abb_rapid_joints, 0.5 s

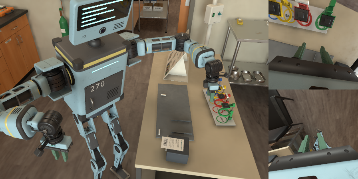R joints 111 84 -92 125 94 -96 -85, 334 -403 205, 0 -2 -100, -80 -59 1, 29. L joints 110 63 -100 87 88 -85 -111, 506 460 171, 8 8 -99, 72 -70 0, 50. Torso joints 500. Base. Camera 968 -537 992, -60 52 -60, 66 75 -1
T_ROB_R: MoveAbsJ [111.0,83.6,-92.0,124.8,94.3,-96.0,-85.1], vmax, fine, tool0;
T_ROB_R: g_MoveTo 28.7;
T_ROB_L: MoveAbsJ [109.6,63.0,-100.1,86.5,87.6,-84.9,-110.5], vmax, fine, tool0;
T_ROB_L: g_MoveTo 49.7;
Set_torso [500.0];
Set_base [0.0,0.0,0.0];

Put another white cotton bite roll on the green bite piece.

T_ROB_L: MoveAbsJ [105.7,57.5,-100.7,104.1,86.7,-82.5,-88.9], vmax, fine, tool0;
Set_base [-0.1,0.1,0.0];
